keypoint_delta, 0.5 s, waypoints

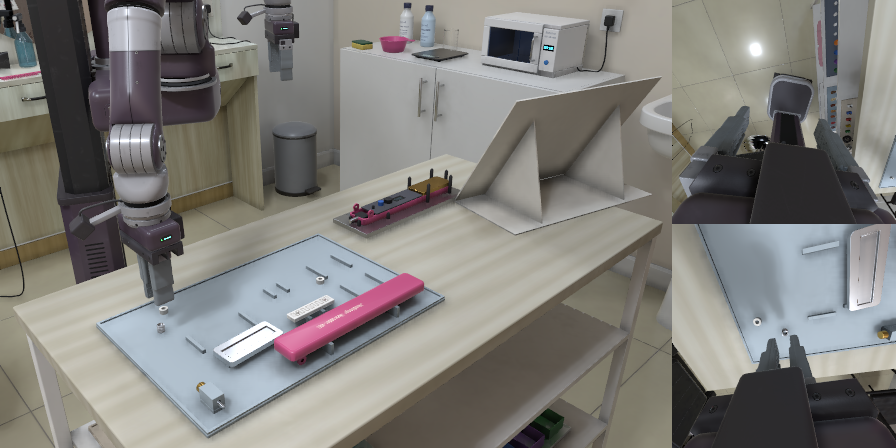R -263 497 803, 0 100 2, 68 1 -73, 18. L -137 336 1568, 0 100 0, 34 0 -94, 94. Base. Camera 572, 0 43 90, 100 0 0

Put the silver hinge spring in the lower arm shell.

R496521495497501499497501499 L500500500501501501501500501
